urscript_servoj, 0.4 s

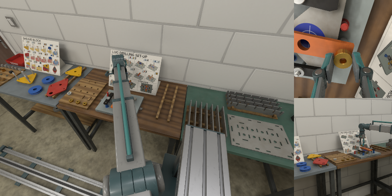R joints 61 95 101 102 0 -95 -77, 371 -578 113, 1 0 -100, 27 -96 0, 31. Torso joints 674. Base. Camera -21 93 786, 20 -67 -72, -96 -29 0
servoj([1.0666, 1.6561, 0.101, 0.102, 0.0068, -1.6518, -1.3390])
rq_move(173)
set_torso([0.674])
set_base([0.000, 0.000, 0.0000])

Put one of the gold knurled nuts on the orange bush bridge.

servoj([1.0668, 1.6508, 0.102, 0.102, 0.0071, -1.6465, -1.3384])
rq_move(200)
